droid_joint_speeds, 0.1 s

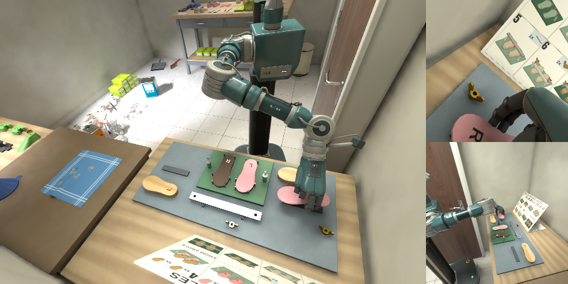R joints 98 13 -111 80 62 -70 92, 658 29 63, 1 0 -100, 96 -26 1, 42, tips 15 13 124, 24 69 125, 7 70 125, -10 40 60, -21 39 54. Torso joints 606. Base. Camera 976 -195 647, -71 -10 -70, -2 99 -12

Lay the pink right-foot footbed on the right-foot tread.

[0.21, 1.00, 0.03, 0.93, 0.03, 0.60, -1.05, 0.72, 0.000, 0.000, 0.000, 0.000, 0.000, 0.000, 0.000, 0.000, 0.000, 0.001, 0.009, -0.014, -0.004, 0.011, -0.012, -0.002, 0.000, 0.000, 0.00]
